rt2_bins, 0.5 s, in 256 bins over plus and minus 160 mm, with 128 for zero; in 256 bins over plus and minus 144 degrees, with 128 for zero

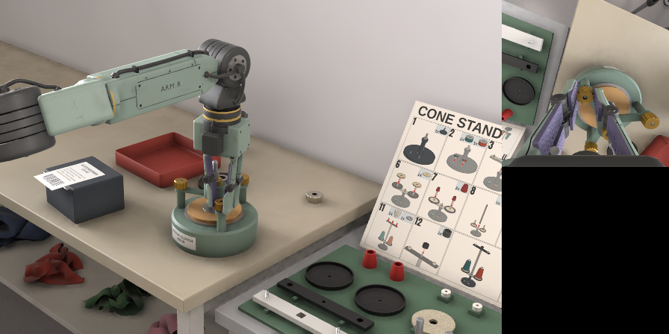R 490 -373 914, 0 0 -100, -34 94 0, 23. Base. Camera -433 -1293 1571, 67 62 -42, 69 -73 2

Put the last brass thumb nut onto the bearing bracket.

0 128 128 128 128 128 160 181 128 128 128
